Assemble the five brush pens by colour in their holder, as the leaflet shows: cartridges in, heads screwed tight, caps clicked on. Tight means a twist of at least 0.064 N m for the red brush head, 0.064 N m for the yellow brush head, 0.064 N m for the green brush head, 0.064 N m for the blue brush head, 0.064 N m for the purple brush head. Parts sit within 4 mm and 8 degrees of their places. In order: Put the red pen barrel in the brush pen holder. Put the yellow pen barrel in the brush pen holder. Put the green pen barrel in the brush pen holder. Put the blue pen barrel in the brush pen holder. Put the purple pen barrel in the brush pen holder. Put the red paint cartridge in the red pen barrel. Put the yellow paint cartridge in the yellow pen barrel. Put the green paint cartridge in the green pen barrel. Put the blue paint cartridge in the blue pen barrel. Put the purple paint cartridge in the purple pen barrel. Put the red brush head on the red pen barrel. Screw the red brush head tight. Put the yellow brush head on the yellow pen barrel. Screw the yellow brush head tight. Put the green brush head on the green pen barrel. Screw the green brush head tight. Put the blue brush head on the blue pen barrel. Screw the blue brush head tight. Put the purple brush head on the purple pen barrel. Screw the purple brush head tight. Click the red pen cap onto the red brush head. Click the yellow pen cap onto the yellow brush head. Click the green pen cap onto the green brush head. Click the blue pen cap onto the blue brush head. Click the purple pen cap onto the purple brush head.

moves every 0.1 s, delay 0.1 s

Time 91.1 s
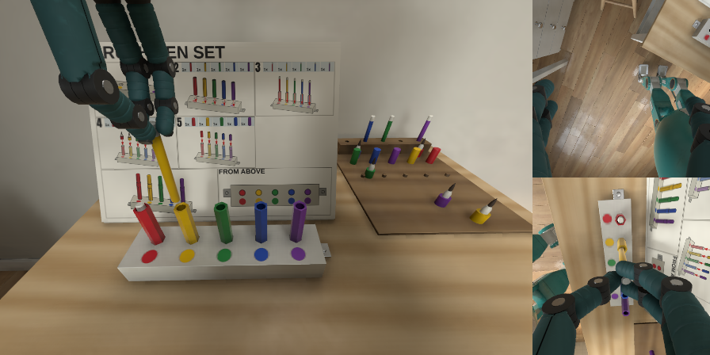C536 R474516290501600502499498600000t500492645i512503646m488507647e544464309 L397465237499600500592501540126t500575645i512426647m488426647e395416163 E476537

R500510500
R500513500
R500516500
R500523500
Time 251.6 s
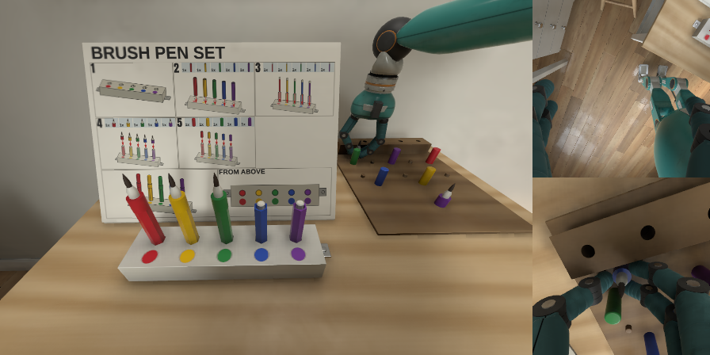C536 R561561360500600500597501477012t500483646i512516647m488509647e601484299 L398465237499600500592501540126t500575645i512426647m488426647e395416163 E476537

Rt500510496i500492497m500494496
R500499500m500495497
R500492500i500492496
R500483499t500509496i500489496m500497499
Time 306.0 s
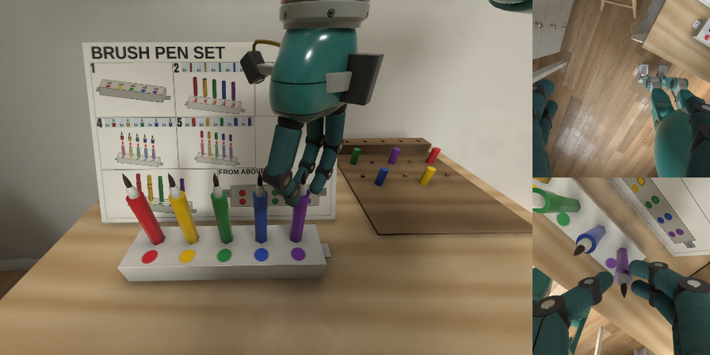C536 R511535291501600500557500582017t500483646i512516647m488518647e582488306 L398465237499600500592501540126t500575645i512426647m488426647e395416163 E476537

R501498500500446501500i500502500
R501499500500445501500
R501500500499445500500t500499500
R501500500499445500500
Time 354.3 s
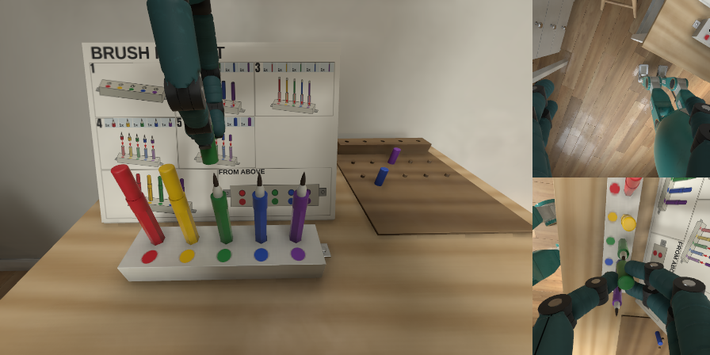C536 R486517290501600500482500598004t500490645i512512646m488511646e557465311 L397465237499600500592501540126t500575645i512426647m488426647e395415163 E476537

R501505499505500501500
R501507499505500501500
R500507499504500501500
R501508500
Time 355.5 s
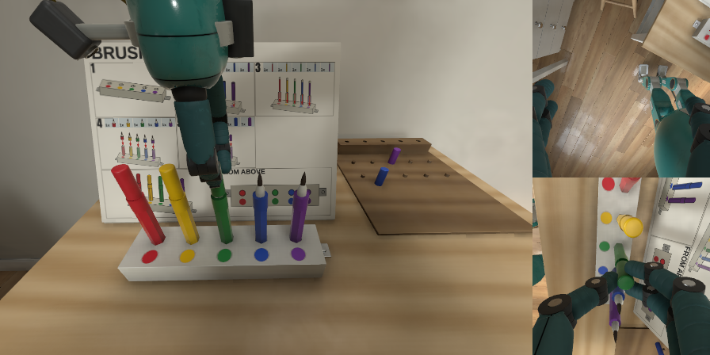C536 R486529290500600507482493598004t500490645i512512646m488510646e557471311 L398465237499600500592501540126t500575645i512426647m488426647e395415163 E476537

R501511500
R501510500
R501507500
R501502500m500489496
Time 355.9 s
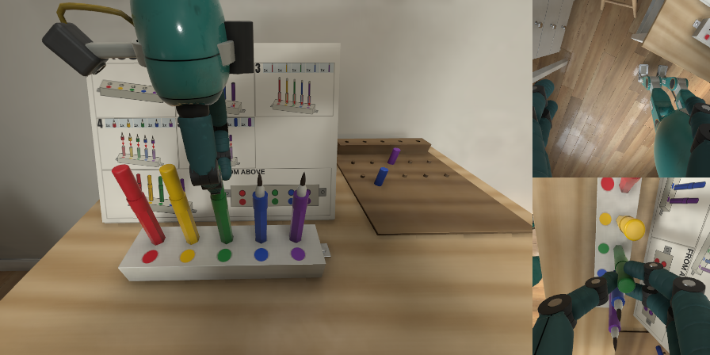C536 R486531290499600507482493598003t500490645i512511645m488509645e557472311 L398465237499600500592501540126t500575645i512426647m488426647e395415163 E476537

R501498500
R500495500
R500493500
R500494500
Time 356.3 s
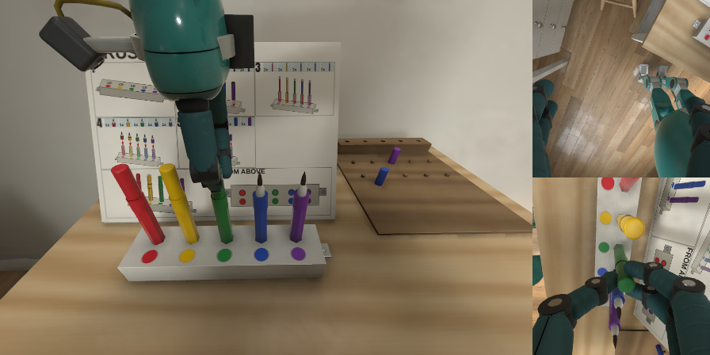C536 R486530290499600507482493598004t500490645i512511646m488509646e557472311 L397465237499600500592501540126t500575645i512426647m488426647e395416163 E476537

hold
hold
hold
R500503500
R500507500
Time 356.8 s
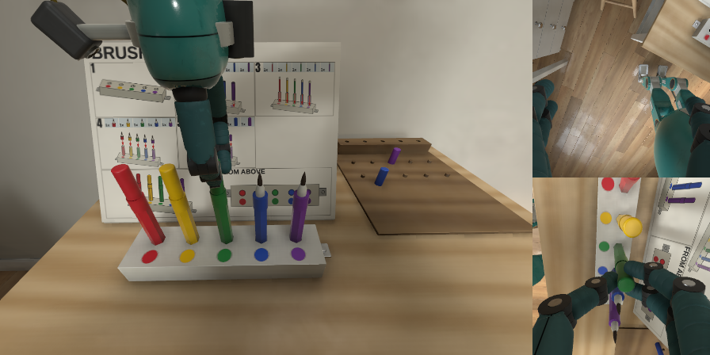C536 R486528290499600507482493598004t500490645i512511646m488509646e557471311 L398465237499600500592501540126t500575645i512426647m488426647e395416163 E476537

hold
hold
hold
Rt500507497i500494498m500494498
Rt500501500i500499500m500499500
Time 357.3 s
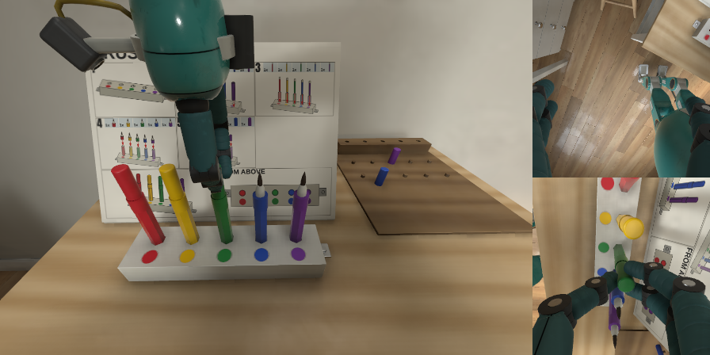C536 R486530290499600507482493598004t500489645i512511646m488510646e557472311 L398465237499600500592501540126t500575645i512426647m488426647e395415163 E476537

Rt500499500i500501500m500501500
Rt500498500i500503500m500503500
Rt500497500i500504500m500504500
Rt500491500i500508500m500509500
Ri500509500m500510500
Ri500505500m500507500
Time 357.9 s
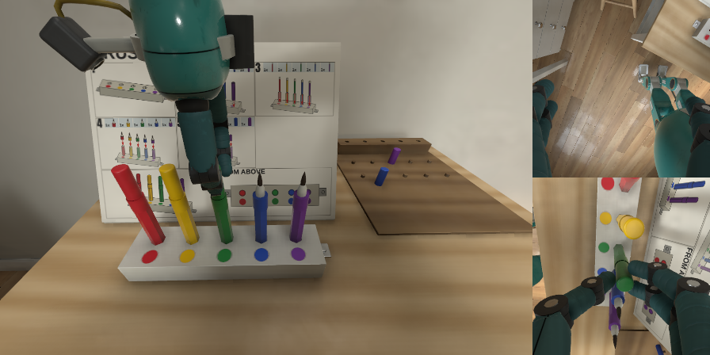C536 R486530290499600507482493598014t500484646i512516646m488514646e557472311 L398465237499600500592501540126t500575645i512426647m488426647e395415163 E476537

Rm500503501
hold
R500494500m500499500
R500483500m500499500
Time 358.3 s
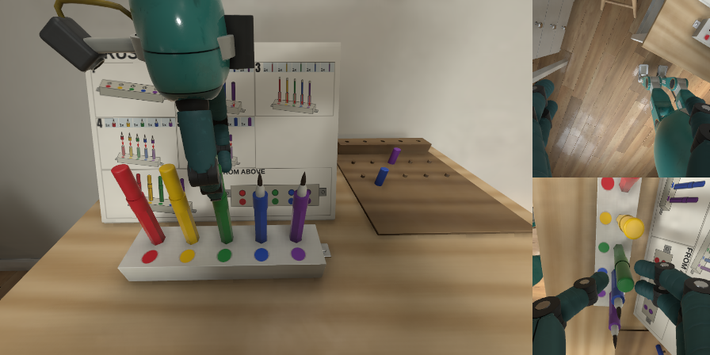C536 R486530290499600507482493598026t500479646i512521646m488521647e557472311 L398465237499600500592501540126t500575645i512426647m488426647e395415163 E476537

R503474500
R508470501e507479501
R522479504
R542497507
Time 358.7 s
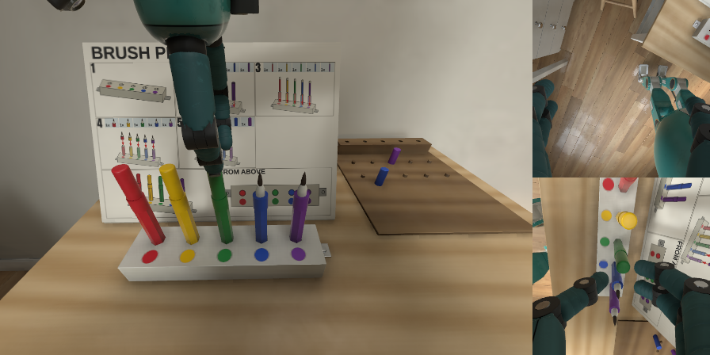C536 R488520290499600507482493598025t500479646i512521646m488520647e559466311 L398465237499600500592501540126t500575645i512426647m488426647e395415163 E476537

R557512509
R561515510
R561515510
R561516510
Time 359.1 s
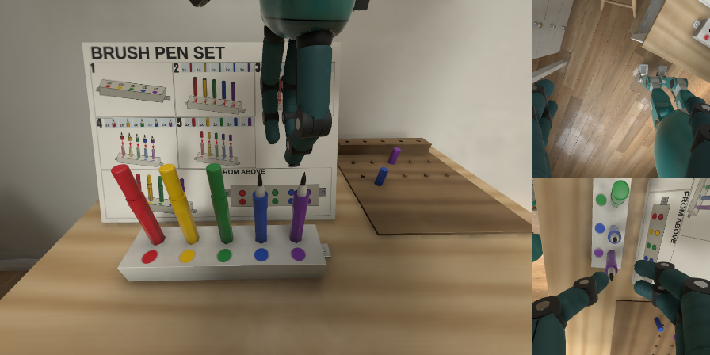C536 R510522294499600507482493598025t500479645i512521646m488520647e582465309 L398465237499600500592501540126t500575645i512426647m488426647e395416163 E476537

R562516511499500499500
R560516513
R556519520499500500500
R547523530498500500500e533486471
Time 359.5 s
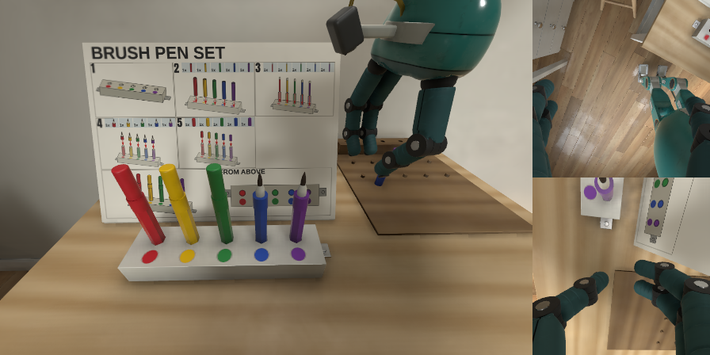C536 R533528298499600506482494598025t500479645i512521646m488520647e610462296 L398465237499600500592501540126t500575645i512426647m488426647e395416163 E476537

R539525542498500499500
R531523549498500499500
R529519551498500500500
R529515550498500500500
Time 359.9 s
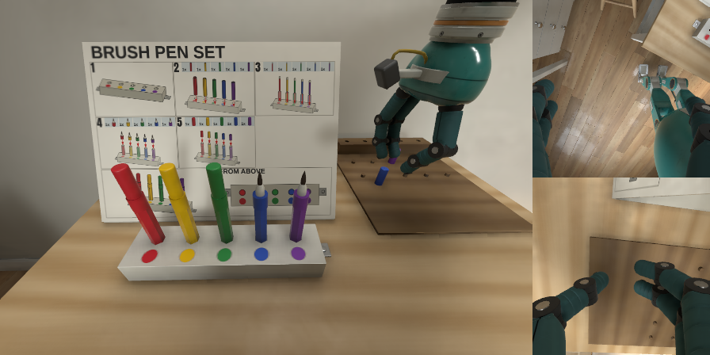C536 R552538312500600503482497598025t500479646i512521646m488520647e620459287 L398465237499600500592501540126t500575645i512426647m488426647e395416163 E476537

R524515539
R513518521
R505517507500500499500
R501509502
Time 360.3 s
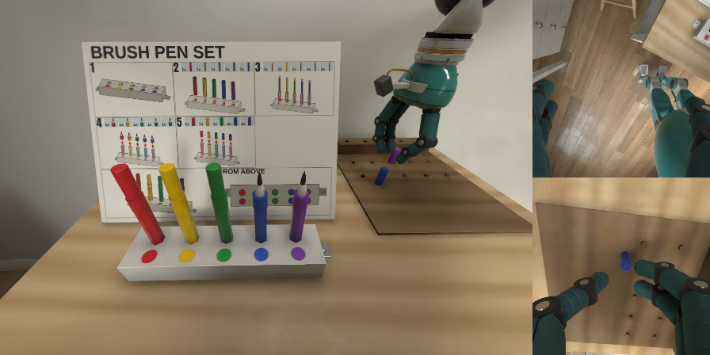C536 R563546330499600500482500598025t500479645i512521646m488520647e620462288 L398465237499600500592501540126t500575645i512426647m488426647e395416163 E476537

hold
hold
hold
R499511500
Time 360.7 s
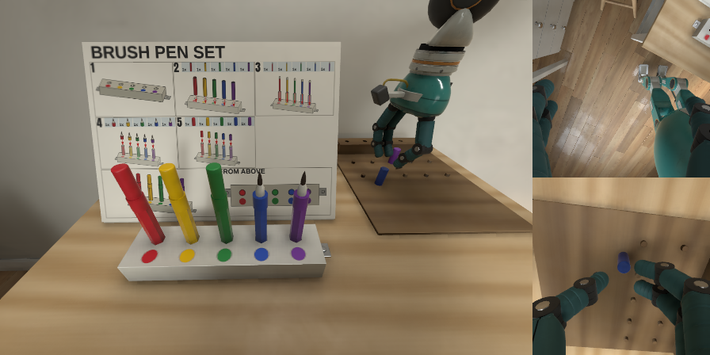C536 R563548331500600500482500598025t500479645i512521646m488520647e619464289 L398465237499600500592501540126t500575645i512426647m488426647e395416163 E476537

R499522500
R499523500
R500515500
R500508500
